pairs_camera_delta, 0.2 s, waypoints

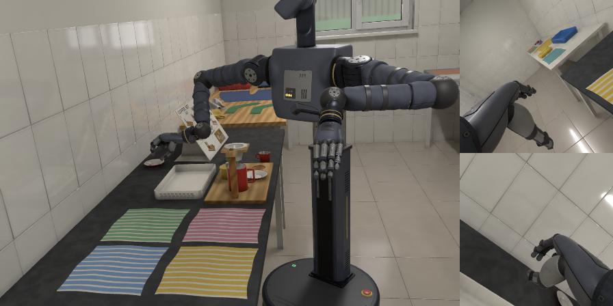R -308 9 1881, -53 79 29, -84 -53 -11, 27, tips 15 26 124, 24 68 125, 6 68 125, -10 40 67, -21 39 60. L 243 50 1157, 0 100 7, 32 -6 95, 96, tips 15 12 123, 21 -104 125, 4 -106 126, -13 -106 122, -28 -104 102. Base. Camera 706, -8 -95 -31

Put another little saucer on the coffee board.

R: position x=-2 y=-1 z=+29 rotation rx=+0.1 ry=+3.8 rz=-0.4 grip=+1 thumb thumb_x=+0 thumb_y=+0 thumb_z=+0 index index_x=+0 index_y=+0 index_z=+0 middle middle_x=+0 middle_y=-1 middle_z=+0 ring ring_x=+0 ring_y=+0 ring_z=+0 little little_x=+0 little_y=+0 little_z=+0 | L: position x=+0 y=+0 z=+0 grip=-1 thumb thumb_x=+0 thumb_y=+0 thumb_z=+0 index index_x=+0 index_y=-2 index_z=+0 middle middle_x=+0 middle_y=+0 middle_z=+0 ring ring_x=+0 ring_y=+1 ring_z=+0 little little_x=+0 little_y=-1 little_z=-1
